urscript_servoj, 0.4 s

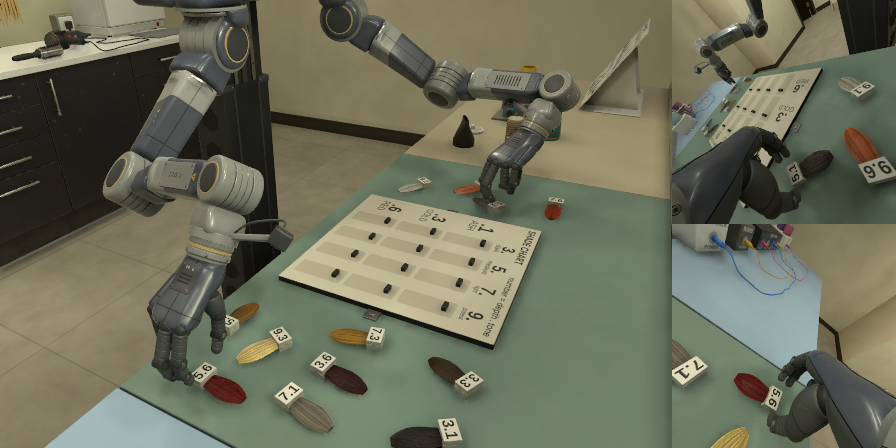R joints 84 47 -68 88 10 -92 69, 395 -580 38, 0 1 -100, 8 -100 -1, 46, tips 15 16 124, 24 77 125, 6 77 125, -10 40 66, -22 39 60. L joints 21 61 -50 47 79 -101 -98, 542 139 46, 1 0 -100, 44 90 0, 46, tips 15 -16 124, 23 -77 125, 6 -77 125, -10 -40 66, -22 -39 60. Torso joints 549. Base. Camera 852 -889 524, -52 71 -48, 81 59 -2
servoj([1.4695, 0.8271, -1.1936, 1.5282, 0.1681, -1.6075, 1.2084]) # right
rq_move(133) # right
set_thumb([0.015, 0.016, 0.124]) # right
set_index([0.024, 0.077, 0.125]) # right
set_middle([0.006, 0.077, 0.125]) # right
set_ring([-0.010, 0.040, 0.066]) # right
set_little([-0.022, 0.039, 0.060]) # right
servoj([0.3659, 1.0686, -0.8696, 0.8209, 1.3773, -1.7655, -1.7035]) # left
rq_move(134) # left
set_thumb([0.015, -0.016, 0.124]) # left
set_index([0.023, -0.077, 0.125]) # left
set_middle([0.006, -0.077, 0.125]) # left
set_ring([-0.010, -0.040, 0.066]) # left
set_little([-0.022, -0.039, 0.060]) # left
set_torso([0.549])
set_base([0.000, 0.000, 0.0000])

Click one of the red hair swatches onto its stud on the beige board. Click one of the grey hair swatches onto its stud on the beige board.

rq_move(134) # right
set_ring([-0.010, 0.040, 0.067]) # right
servoj([0.3585, 1.0537, -0.8742, 0.8248, 1.3726, -1.7586, -1.7108]) # left
set_ring([-0.010, -0.040, 0.067]) # left
set_little([-0.021, -0.039, 0.060]) # left
